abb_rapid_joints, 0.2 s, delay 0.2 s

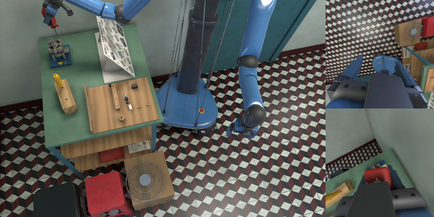R joints 89 30 85 3 -80 -4, 102 -859 291, 6 -56 -83, -99 -10 -1, 46. L joints 2 28 81 0 -109 -2, 594 230 220, 0 0 -100, 0 -100 0, 94. Torso joints 831. Base. Camera 1103 -108 1356, -46 -3 -89, -15 99 4
T_ROB_R: MoveAbsJ [89.0,29.8,84.8,3.0,-80.2,-4.3], vmax, fine, tool0;
T_ROB_R: g_MoveTo 46.2;
T_ROB_L: MoveAbsJ [1.7,28.0,81.5,0.0,-109.5,-1.7], vmax, fine, tool0;
T_ROB_L: g_MoveTo 94.0;
Set_torso [830.5];
Set_base [0.0,0.0,0.0];

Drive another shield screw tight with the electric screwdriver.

T_ROB_R: MoveAbsJ [89.0,29.7,84.8,3.0,-80.1,-4.3], vmax, fine, tool0;
T_ROB_R: g_MoveTo 36.3;
T_ROB_L: MoveAbsJ [1.8,27.9,81.6,0.0,-109.5,-1.8], vmax, fine, tool0;
Set_base [0.1,0.1,0.0];
